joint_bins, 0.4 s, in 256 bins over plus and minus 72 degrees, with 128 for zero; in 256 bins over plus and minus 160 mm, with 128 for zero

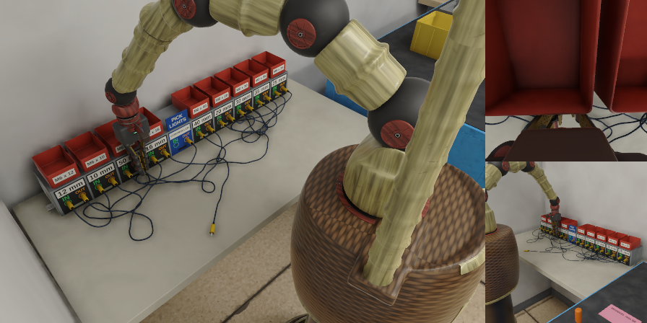R joints -4 55 23 62 1 40 16, 732 57 53, -2 0 -100, -22 -98 0, 11. Torso joints 422. Base. Camera -44 602 883, 43 -60 -68, -82 -57 -2

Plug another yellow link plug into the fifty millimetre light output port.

128 128 129 129 130 129 126 50 128 128 128 128
